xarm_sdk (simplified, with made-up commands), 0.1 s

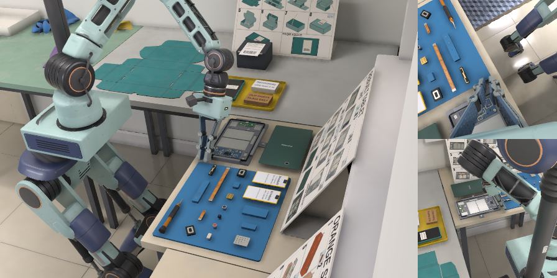R 398 60 808, -9 -36 -93, -97 23 1, 10. Base. Camera 889 -959 1642, -35 75 -57, 93 37 -8
arm.set_servo_cartesian([398.0, 60.3, 808.0, 179.5, -21.8, -103.3])
arm.set_gripper_position(61)
base.move(0.0, 0.0, 0.0)

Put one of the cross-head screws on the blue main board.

arm.set_servo_cartesian([398.0, 60.3, 807.9, 179.5, -21.8, -103.3])
arm.set_gripper_position(43)
